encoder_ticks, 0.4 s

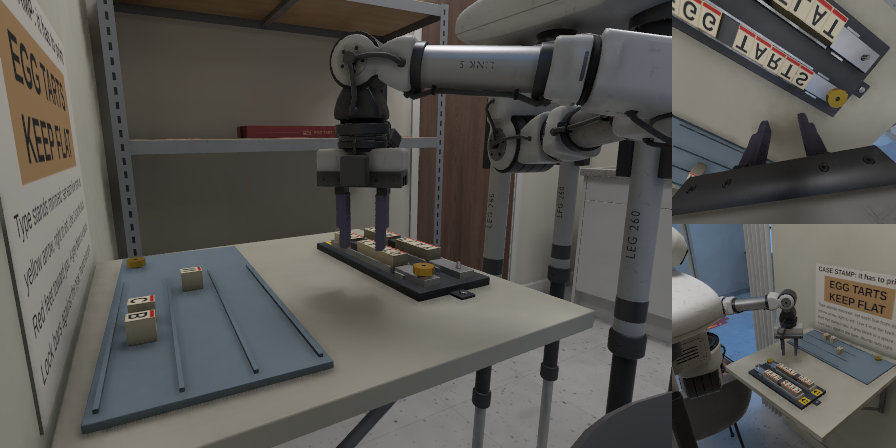R joints -71 97 78 121 78 97 86, 640 68 67, 0 0 -100, -68 74 0, 38. Torso joints 589. Base. Camera 913 515 194, -45 -87 -20, -88 47 -2
1242,3153,2934,3420,2930,3148,3029,38,589,0,0,2048

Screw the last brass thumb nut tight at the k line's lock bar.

1459,3165,2974,3231,2958,3141,3113,38,589,0,0,2048
